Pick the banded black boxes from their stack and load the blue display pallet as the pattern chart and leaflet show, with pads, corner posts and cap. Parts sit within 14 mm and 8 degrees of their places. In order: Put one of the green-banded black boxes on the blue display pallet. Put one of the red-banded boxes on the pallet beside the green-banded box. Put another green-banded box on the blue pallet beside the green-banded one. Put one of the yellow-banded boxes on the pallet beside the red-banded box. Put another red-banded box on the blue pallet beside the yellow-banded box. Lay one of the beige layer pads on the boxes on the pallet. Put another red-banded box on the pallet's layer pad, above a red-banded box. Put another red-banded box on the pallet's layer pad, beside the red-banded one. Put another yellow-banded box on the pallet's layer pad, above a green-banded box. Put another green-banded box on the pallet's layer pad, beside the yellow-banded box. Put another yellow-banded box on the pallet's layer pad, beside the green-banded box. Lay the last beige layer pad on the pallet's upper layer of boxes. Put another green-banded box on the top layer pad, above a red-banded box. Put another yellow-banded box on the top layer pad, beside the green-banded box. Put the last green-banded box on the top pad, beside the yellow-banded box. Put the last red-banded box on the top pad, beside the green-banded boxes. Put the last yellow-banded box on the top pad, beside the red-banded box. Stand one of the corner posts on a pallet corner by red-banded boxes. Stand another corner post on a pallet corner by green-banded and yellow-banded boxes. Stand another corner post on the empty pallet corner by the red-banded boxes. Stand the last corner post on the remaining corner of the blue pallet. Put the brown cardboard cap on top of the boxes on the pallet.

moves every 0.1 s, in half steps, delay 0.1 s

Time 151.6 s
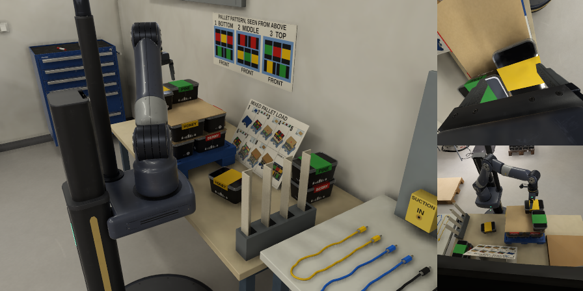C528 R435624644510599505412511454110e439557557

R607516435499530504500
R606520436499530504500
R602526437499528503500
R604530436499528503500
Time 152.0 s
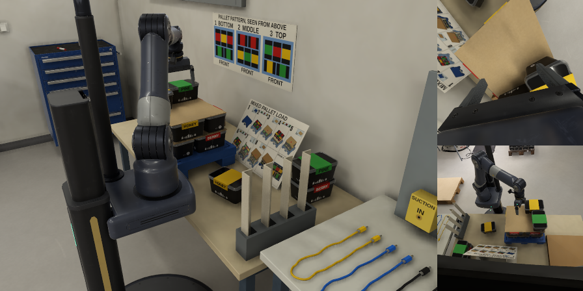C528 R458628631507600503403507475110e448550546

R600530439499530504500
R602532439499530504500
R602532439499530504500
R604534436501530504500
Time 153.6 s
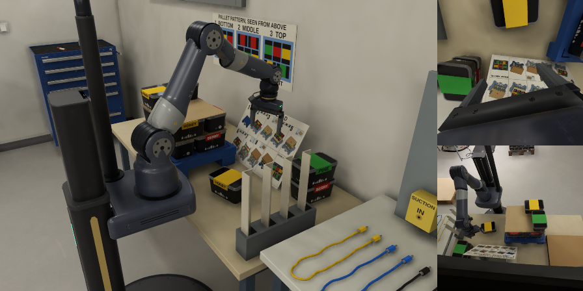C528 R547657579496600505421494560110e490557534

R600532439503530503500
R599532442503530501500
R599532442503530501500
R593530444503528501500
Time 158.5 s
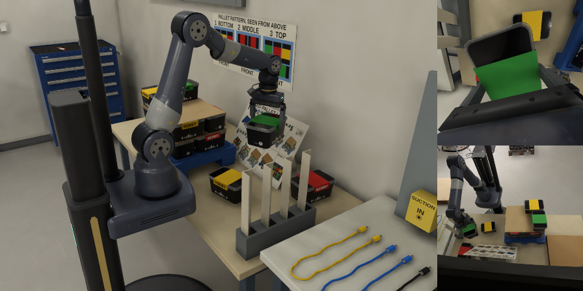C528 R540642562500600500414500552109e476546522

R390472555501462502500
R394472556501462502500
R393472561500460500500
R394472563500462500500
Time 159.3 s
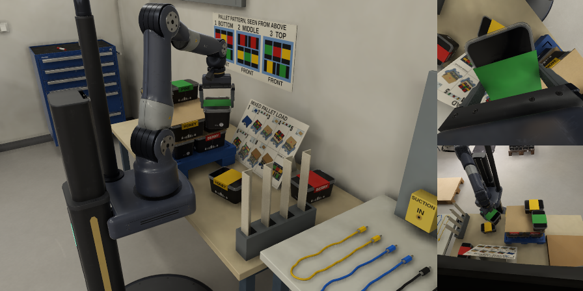C528 R496633586500600499400500500109e455541520

R393488567502462499500
R394488563501462502500
R395488560501460502500
R407490550500466500500
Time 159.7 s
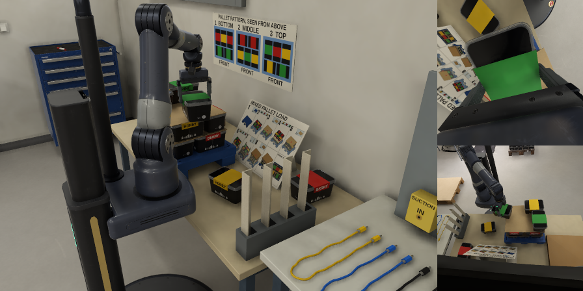C528 R471631602501600500405500468109e451542525

R416490541500472500500
R436492530501478502500
R457492522501484502500
R480494510
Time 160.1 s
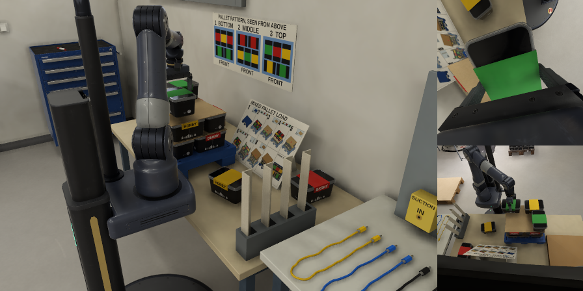C528 R453630611501600500415500448109e447543531

R494494502
hold
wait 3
R503496497
hold
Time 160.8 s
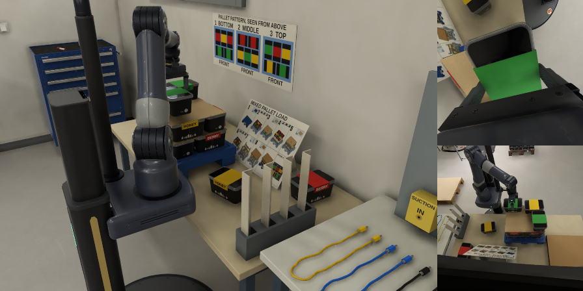C528 R450630612500600500416500445109e447544532

hold
hold
R498506501502498499500
R495520504
R493528504
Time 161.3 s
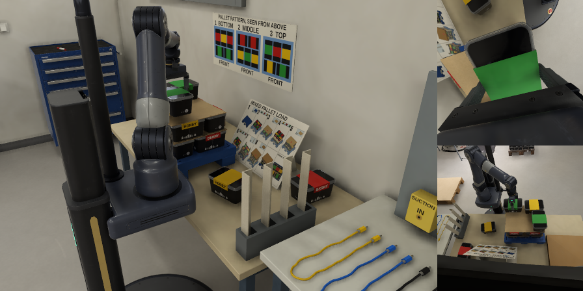C528 R450630612500600500416500445109e447544532

R495526504
R497520503
R499514503
R498506501
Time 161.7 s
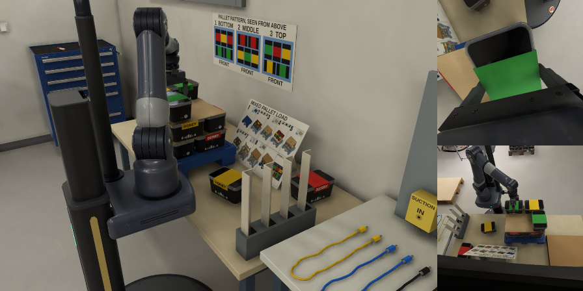C528 R449637614500600500417500445109e446545535

R499498498
hold
hold
R501500497500500500510
hold
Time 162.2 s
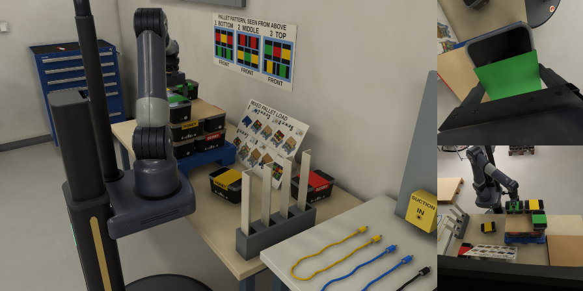C528 R449639614500600500417500445109e446545536

R501494497
R499482498
R501466497
R503452497
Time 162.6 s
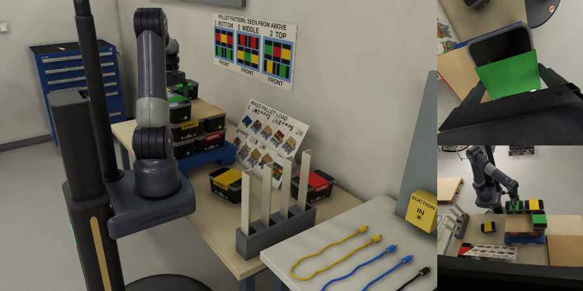C528 R449637614500600500417500445110e446545536

R523452487500508500500
R556462472501520502500
R586478460499528503500
R605494455499534503500
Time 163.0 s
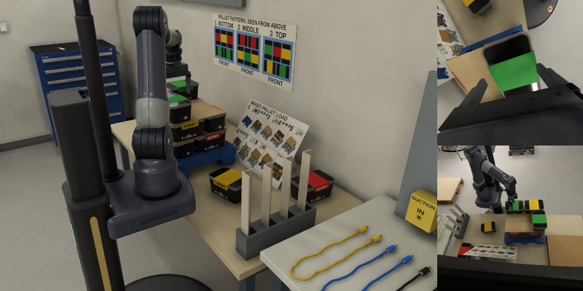C528 R455628612500600500413500450110e448543531

R610506451499538503500
R610510451501538502500
R612520450501536502500
R610530451501536502500
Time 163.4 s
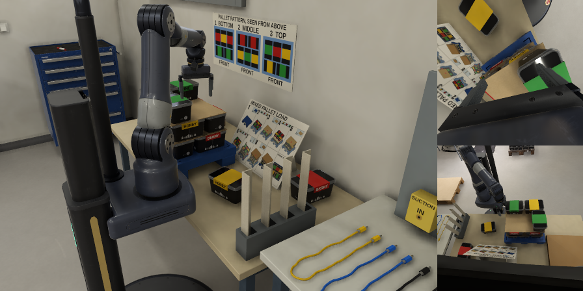C528 R478628602497600500403497476110e453542526

R607540452501536502500
R603550455498534501500
R603556455498534501500
R601560456501534502500
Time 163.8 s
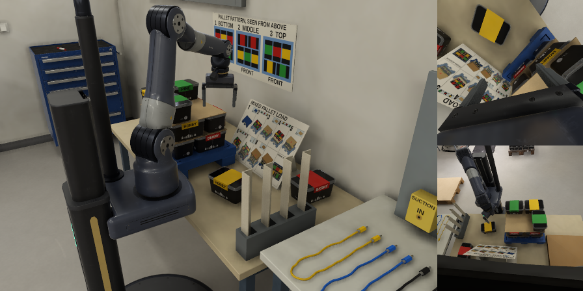C528 R501636592495600501400495502110e461543526

R601560456501534502500
R601560456501534502500
R599558456500534500500
R601558456500534500500
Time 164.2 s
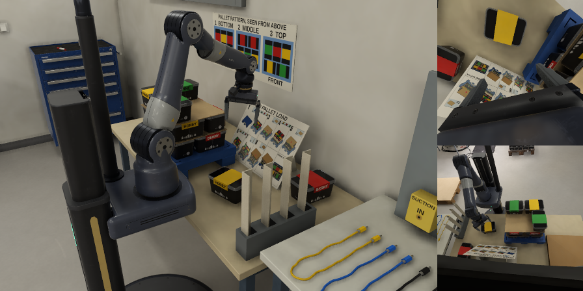C528 R520648584494600503403493524110e474548530

R601558456500534500500
R598556459502532499500
R599558456503534501500
R599558456501534502500
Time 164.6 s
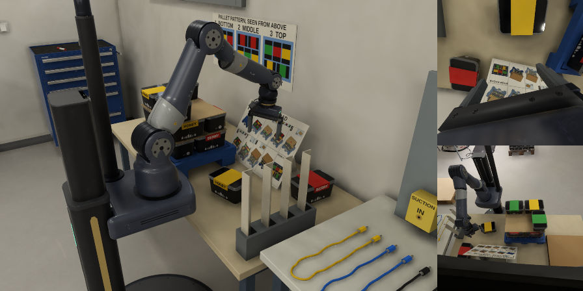C528 R542660575493600505413492548110e490556532

R599558456501534502500
R598556459502532499500
R598558459502532499500
R596558459500534500500
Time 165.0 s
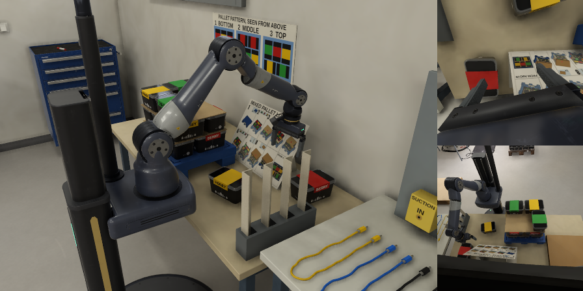C528 R567675565493599508430489571110e507569531

R589558462501532502500
R574554468502524499500
R559548475502520499500
R539534484500514500500
